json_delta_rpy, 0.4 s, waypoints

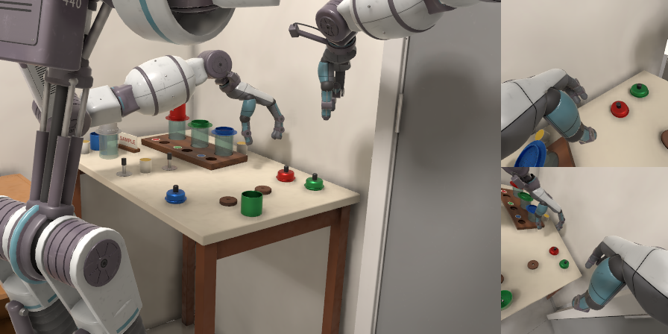R 585 -214 264, -1 0 -100, 96 29 -1, 50, tips 21 10 153, 21 106 155, 9 54 93. L 770 67 109, -1 -20 -98, -88 46 -9, 73, tips 21 -11 154, 33 -105 155, 9 -105 155. Base. Camera -803 -813 581, 82 48 -30, 51 -86 4

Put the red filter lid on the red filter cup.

{"right": {"position": {"x": 0.0, "y": -0.1, "z": 0.0}, "rotation": {"roll": 0.1, "pitch": 0.0, "yaw": 0.0}, "thumb": {"thumb_x": 0.1, "thumb_y": 0.2, "thumb_z": 0.0}, "index": {"index_x": 0.0, "index_y": 0.2, "index_z": 0.0}, "middle": {"middle_x": 0.0, "middle_y": 0.1, "middle_z": -0.3}}, "left": {"position": {"x": -20.8, "y": -95.3, "z": -30.0}, "rotation": {"roll": 11.7, "pitch": -0.5, "yaw": -11.7}, "thumb": {"thumb_x": 0.4, "thumb_y": 0.1, "thumb_z": -0.1}, "index": {"index_x": 0.0, "index_y": -0.3, "index_z": 0.0}, "middle": {"middle_x": -0.1, "middle_y": -0.4, "middle_z": 0.3}}, "base": {"forward": -0.1, "left": -0.1, "turn_left": 0.0}}
